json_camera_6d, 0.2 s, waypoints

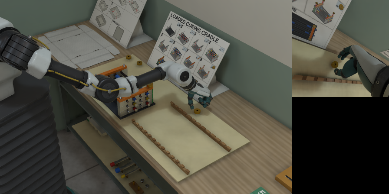R 227 35 1779, 0 81 59, 94 -20 28, 40, tips 15 19 124, 24 75 126, 6 75 125, -10 40 66, -22 39 59. Base. Camera 1138, 0 -81 -59
{"arm": {"position": [0.227, 0.035, 1.779], "rotation": [-0.342, -0.553, 0.760, 0.940, -0.202, 0.276], "gripper": 0.040, "thumb": [0.015, 0.019, 0.124], "index": [0.024, 0.075, 0.126], "middle": [0.006, 0.075, 0.125], "ring": [-0.010, 0.040, 0.066], "little": [-0.022, 0.039, 0.059]}, "base": [0.000, 0.000, 0.000]}

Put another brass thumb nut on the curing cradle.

{"arm": {"position": [0.227, 0.037, 1.781], "rotation": [-0.341, -0.553, 0.760, 0.940, -0.204, 0.273], "gripper": 0.040, "thumb": [0.015, 0.019, 0.124], "index": [0.024, 0.075, 0.126], "middle": [0.006, 0.075, 0.125], "ring": [-0.010, 0.040, 0.066], "little": [-0.021, 0.039, 0.059]}, "base": [0.000, 0.000, 0.000]}
